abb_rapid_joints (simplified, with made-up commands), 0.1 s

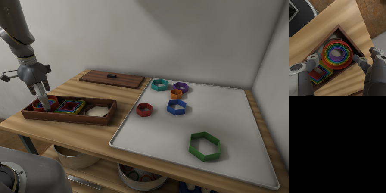R joints -17 36 23 105 -33 48 -11, 499 316 63, 1 2 -100, 65 76 2, 95, tips 0 -62 176, 30 103 173, 0 56 178, -30 102 172. Torso joints 749. Base. Camera 15 -272 458, 82 21 -53, 24 -97 -2
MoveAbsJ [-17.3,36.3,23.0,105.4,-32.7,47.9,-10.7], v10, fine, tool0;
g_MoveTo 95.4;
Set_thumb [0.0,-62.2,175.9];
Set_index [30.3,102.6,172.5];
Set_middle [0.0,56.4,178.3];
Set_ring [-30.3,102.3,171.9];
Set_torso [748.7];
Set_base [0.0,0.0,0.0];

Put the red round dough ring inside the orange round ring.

MoveAbsJ [-17.5,36.5,22.9,105.5,-32.8,47.4,-10.3], v10, fine, tool0;
g_MoveTo 80.5;
Set_thumb [0.0,-57.0,176.0];
Set_index [30.3,102.2,172.7];
Set_middle [0.0,49.1,178.3];
Set_ring [-30.3,102.4,171.8];
Set_base [-0.1,0.0,0.0];
